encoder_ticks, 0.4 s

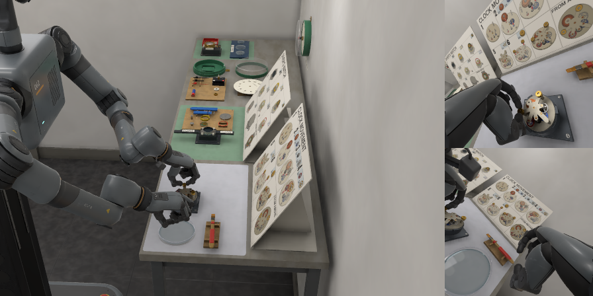R joints 75 86 -121 120 -32 -30 128, 520 -212 112, 29 9 -95, 91 29 30, 11, tips 17 27 107, 26 66 109, 6 43 75, -13 40 66. L joints 28 22 -62 103 -2 -100 96, 504 38 50, 0 0 -100, -86 -51 0, 1, tips 17 -33 108, 25 -58 110, 6 -44 75, -13 -40 67. Torso joints 761. Base. Camera 684 -1330 1092, -3 84 -55, 100 5 1
2900,3024,674,3412,1681,1702,3505,11,17,27,107,26,66,109,6,43,75,-13,40,66,2364,2300,1346,3218,2021,915,3138,1,17,-33,108,25,-58,110,6,-44,75,-13,-40,67,761,0,0,2048

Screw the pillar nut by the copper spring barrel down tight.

2901,3024,674,3412,1683,1702,3504,11,17,27,107,26,65,108,6,43,75,-13,40,66,2375,2445,1319,3308,2098,1150,2911,0,18,-42,104,24,-48,104,6,-44,70,-13,-40,62,761,0,0,2048
